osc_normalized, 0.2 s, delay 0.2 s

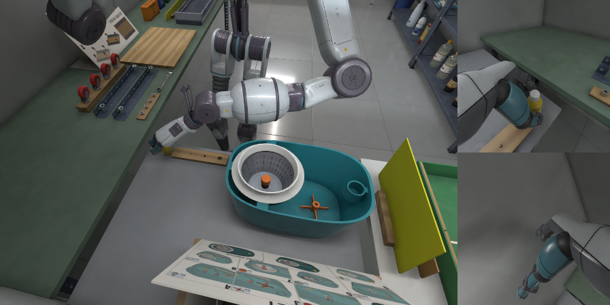R 727 -32 779, 68 60 -43, 70 -71 11, 119, tips 21 -14 152, 30 130 154, 6 130 155. L 512 -87 68, -19 -51 -84, -94 35 0, 43, tips 22 -26 153, 34 -89 155, 9 -89 154. Camera 973 385 749, -57 -26 -78, -38 92 -2

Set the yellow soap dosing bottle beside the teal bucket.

[0.000, 0.000, 0.000, 0.000, 0.000, 0.000, -1.00, 0.000, 0.000, 0.000, 0.000, 0.000, 0.000, 0.000, 0.000, 0.000, 0.000, 0.000, 0.000, 0.000, 0.000, 0.000, 0.52, 0.000, -0.007, 0.000, 0.000, 0.013, 0.000, 0.000, 0.024, 0.000]
